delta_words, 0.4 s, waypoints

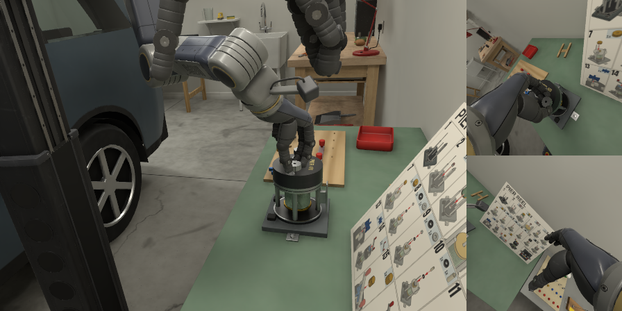R 1 41 257, 0 100 0, 100 0 -8, 96, tips 15 -12 123, 21 106 124, 4 106 125, -13 107 122, -28 104 102. L 91 288 578, 0 100 0, -70 0 -71, 17, tips 15 -30 124, 24 -62 125, 6 -62 125, -10 -43 55, -22 -42 50. Base. Camera 1288, -3 42 91, 100 8 0

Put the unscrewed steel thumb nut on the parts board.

R right 0 L right 3 up 45 away 5 tipaway 0 close 15t501492498i499504499m500504499r500500500l500500500 B500500500
